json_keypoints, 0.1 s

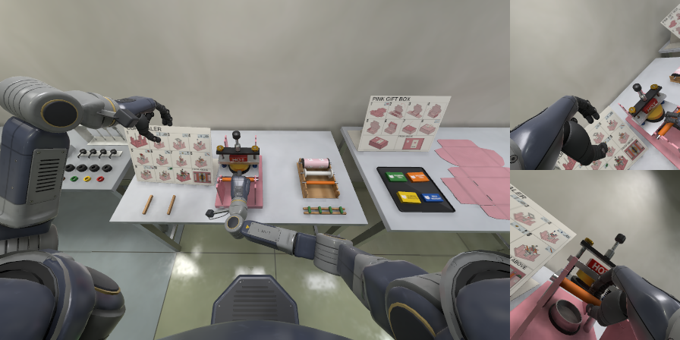R 542 76 877, 75 0 -67, 67 -2 74, 12, tips 15 33 124, 24 60 125, 7 61 126, -10 43 56, -22 42 51. L 502 272 1191, 25 -7 -97, -93 26 -26, 44, tips 15 -17 124, 24 -76 125, 6 -76 125, -10 -40 66, -21 -40 59. Base. Head 0 52. Camera 108 2 1509, 61 0 -79, 0 -100 0
{"right": {"points": [453.0, 76.4, 957.0, 531.7, 76.4, 864.9, 553.2, 75.8, 888.9], "thumb": [15.0, 33.3, 124.4], "index": [23.6, 60.5, 125.5], "middle": [6.8, 60.6, 125.6], "ring": [-9.8, 43.0, 55.6], "little": [-21.7, 41.5, 50.9]}, "left": {"points": [472.2, 279.8, 1306.9, 471.9, 279.8, 1182.7, 531.5, 263.4, 1199.1], "thumb": [15.2, -17.1, 124.0], "index": [23.5, -75.7, 124.7], "middle": [5.8, -76.3, 124.8], "ring": [-10.1, -40.2, 66.2], "little": [-21.2, -39.5, 59.5]}, "base": [0.0, 0.0, 0.000], "head": [0.000, 0.908]}

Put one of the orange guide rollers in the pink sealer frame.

{"right": {"points": [453.1, 76.2, 956.4, 535.5, 76.1, 868.7, 549.2, 75.8, 883.9], "thumb": [15.0, 32.3, 124.4], "index": [23.6, 61.5, 125.5], "middle": [6.8, 60.6, 126.6], "ring": [-9.9, 43.2, 55.3], "little": [-21.0, 40.7, 51.6]}, "left": {"points": [472.3, 279.7, 1306.9, 472.0, 279.6, 1182.7, 531.7, 263.3, 1199.1], "thumb": [15.1, -17.2, 124.0], "index": [23.5, -75.8, 124.8], "middle": [5.8, -76.4, 124.8], "ring": [-10.2, -40.2, 65.9], "little": [-20.9, -39.6, 59.5]}, "base": [0.1, 0.0, 0.000], "head": [-0.003, 0.906]}
